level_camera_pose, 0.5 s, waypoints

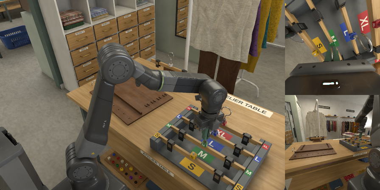R 231 701 641, 0 100 0, 91 0 40, 3. Base. Camera 834, -3 59 80, 100 5 0
R558675410500600500591500540003 B500500500

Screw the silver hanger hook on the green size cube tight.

R558675410500600500578500437043
